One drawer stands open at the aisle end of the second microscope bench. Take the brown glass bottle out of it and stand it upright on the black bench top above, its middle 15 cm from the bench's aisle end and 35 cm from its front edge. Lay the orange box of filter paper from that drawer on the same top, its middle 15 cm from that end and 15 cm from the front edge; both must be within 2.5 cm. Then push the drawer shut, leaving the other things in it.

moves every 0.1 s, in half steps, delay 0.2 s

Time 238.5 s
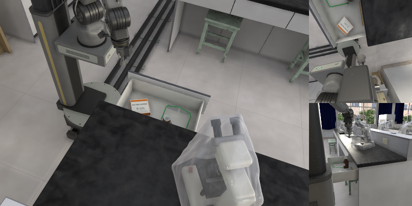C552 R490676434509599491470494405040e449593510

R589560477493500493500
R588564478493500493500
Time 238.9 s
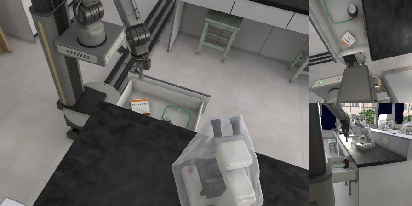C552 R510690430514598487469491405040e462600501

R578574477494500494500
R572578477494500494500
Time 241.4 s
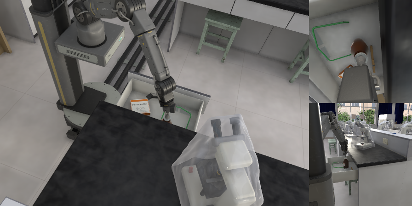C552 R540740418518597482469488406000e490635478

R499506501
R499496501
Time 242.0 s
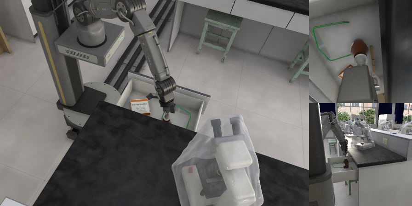C552 R540739418518597482469488406000e489633479

R501414501
R500406500
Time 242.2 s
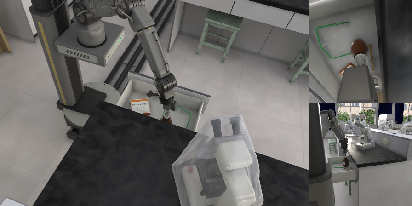C552 R540732418518597482469488406000e488629481

R500404500
R500402500
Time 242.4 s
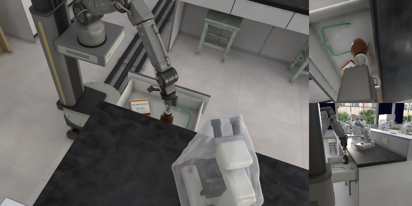C552 R541722418518597482469488406000e485624484

R500404500
R500406500
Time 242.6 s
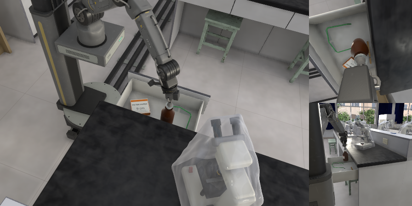C552 R541712419518597482469488406000e483619486

R500412500
R500430500
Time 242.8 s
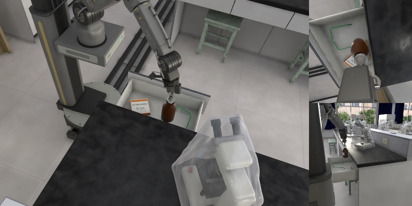C552 R540701419518597482469488406000e480615489

R501450499
R501474499
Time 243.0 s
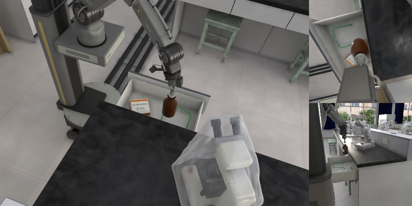C552 R540692419518597482469488406000e479613490

R500490500
hold
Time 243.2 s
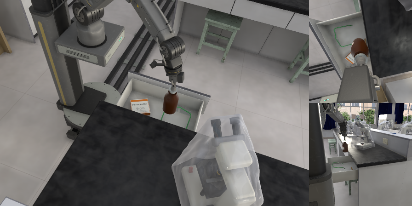C552 R540688418518597482469488406000e478613491

hold
B500500499
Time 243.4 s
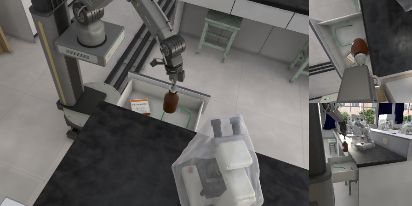C552 R540687418518597482469488406000e478612491

B500500493
B500499481
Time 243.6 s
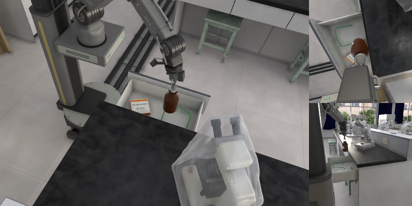C552 R540687418518597482469488406000e478612491

B500499466
B500499453
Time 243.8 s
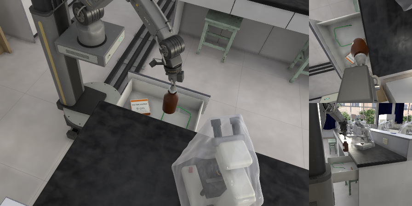C552 R537687415518597481466488407000e477612489

B500499443
B500498435
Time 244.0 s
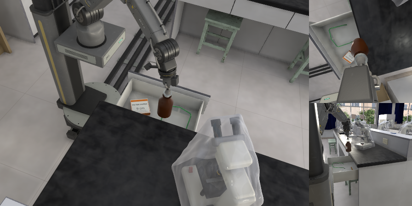C552 R529687407516597480460488409000e474612485

R500498500 B500498430
B501498428
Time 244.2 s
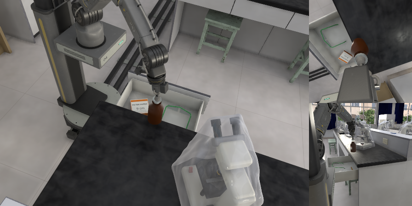C552 R516687397514597479451488414000e469612480

B501498428
B500498431
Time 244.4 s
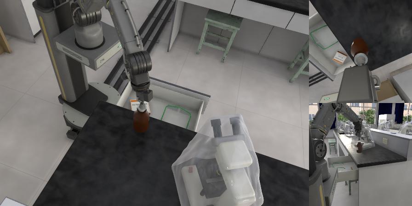C552 R500687386512597477442488420000e463613474

B500498438
B501498446
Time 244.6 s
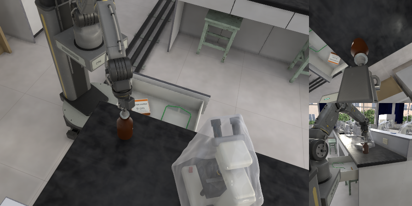C552 R484688378510597476433488426000e456613470

B501499457
B500499469
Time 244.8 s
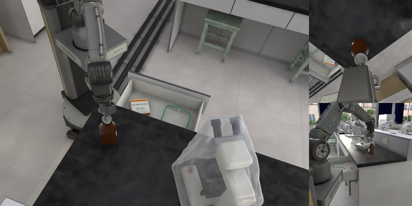C552 R470687373508597475427488432000e450613467

B500500483
hold
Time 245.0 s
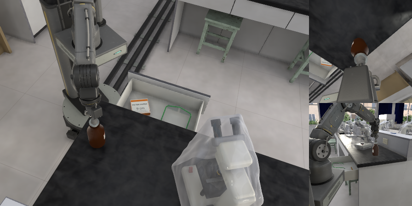C552 R462687370506597475424488436000e447613465

hold
hold
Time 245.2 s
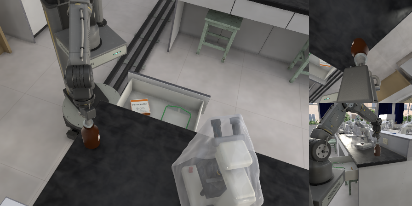C552 R460688370506597475423488437000e446613465

hold
R503498488
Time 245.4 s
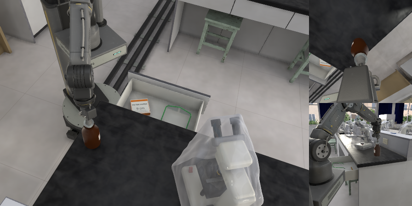C552 R461687370506597475423488437000e446612465

R504500474
R508502457498502500500
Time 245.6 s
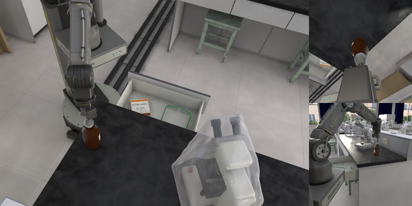C552 R461687369506597475423488437000e447613464

R510502443496502499500
R511502435494502499500
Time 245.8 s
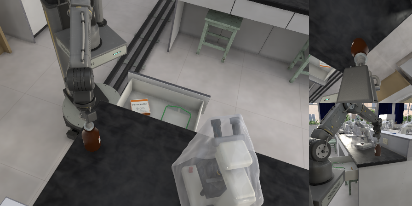C552 R462688365506597475423488437000e447617460

R512504433494504499500
R511504437
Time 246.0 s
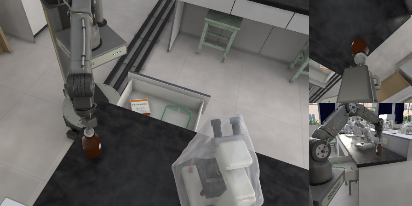C552 R463688357506596473422488438000e448623455

R510508443496502499500
R507510452
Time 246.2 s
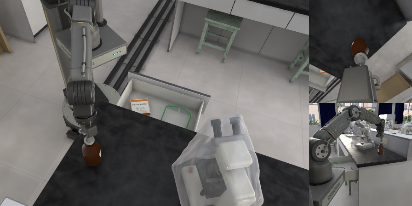C552 R464689350506596473422487439000e448631450

R507512463
R506518475
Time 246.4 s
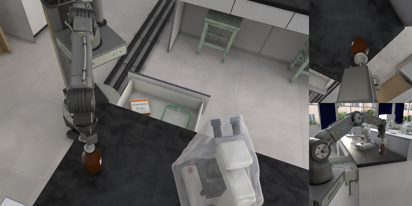C552 R465690345506596472421487440000e448640445

R503520486
R501516494
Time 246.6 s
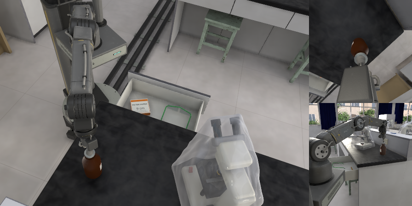C552 R466693342506596472421487440000e448647442

R501510496
hold
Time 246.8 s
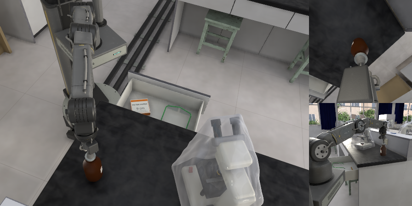C552 R466695341506596471421487440000e448649441

hold
R499508498500500500530
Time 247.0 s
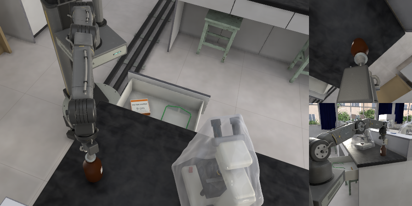C552 R466695341506596471421487440000e448649441

hold
hold
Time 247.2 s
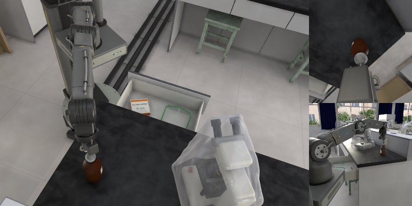C552 R466695341506596471421487440000e448650441

R500506500
hold
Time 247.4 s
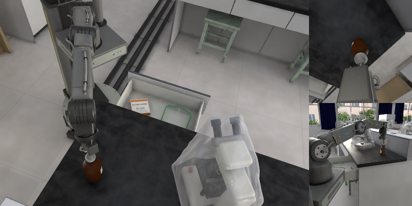C552 R466695341506596472421487440040e448650441

hold
hold
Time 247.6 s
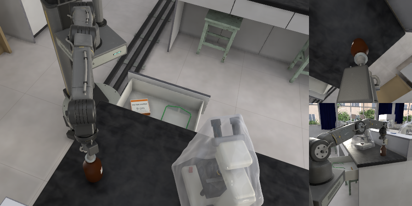C552 R466695341506596471421487440040e448650441

hold
R500502502
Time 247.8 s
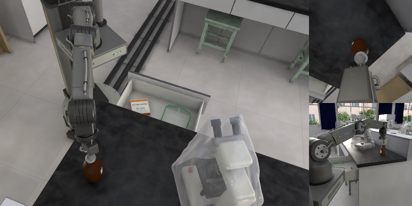C552 R466695341506596471421487440040e448650441

R498488508
R497470520
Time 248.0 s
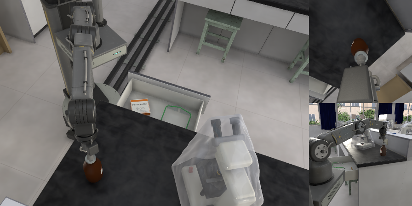C552 R466695341506596471421487440040e448649441

R506462545
R516466570
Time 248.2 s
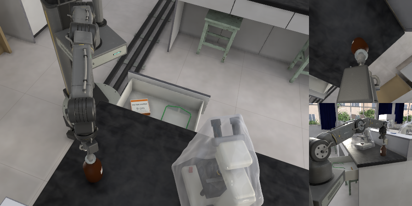C552 R466692343506596471421487440040e448644443

R525486586501492502500
R530506589503480503500
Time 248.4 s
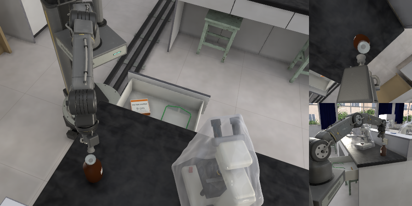C552 R467688350506595471421487440040e450631450

R530516579503470505500
R525516568502466507500
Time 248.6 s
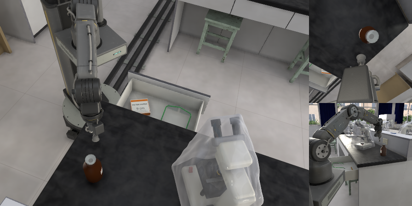C552 R471688360507596472426486434040e450622457

R522516561504466507500
R523516559504464507500
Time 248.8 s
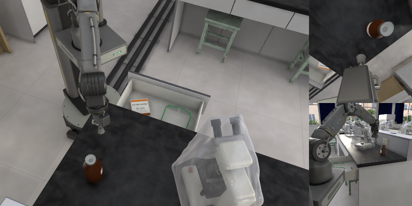C552 R474690367508596473435485425040e450617462

R523516559505464505500
R523514559505464505500
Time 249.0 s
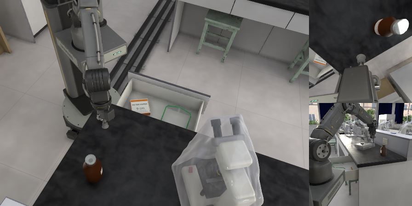C552 R476692374509597476447484417040e450614465

R523514559504464507500
R523516559502464507500
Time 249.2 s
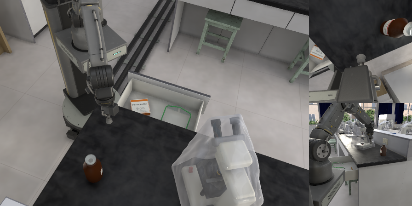C552 R479694381510597479459485410040e449611468

R522516561503464505500
R522514561505464505500
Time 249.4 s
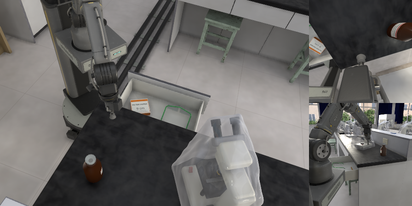C552 R481695387510598481472485405040e449609470

R523514559504466507500
R523514559502466507500
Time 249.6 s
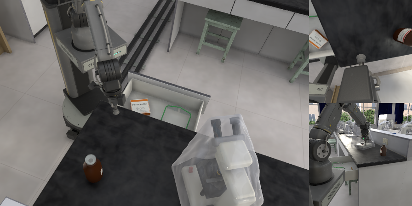C552 R484697394511598484486486402040e448607473

R523516559503464505500
R523514559505464505500
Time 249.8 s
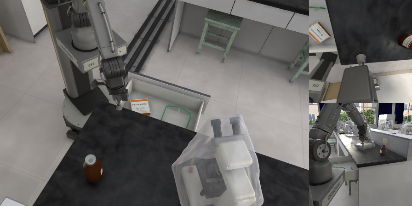C552 R486699401510599486500486401040e448605475

R523514559504464507500
R523514559502464507500
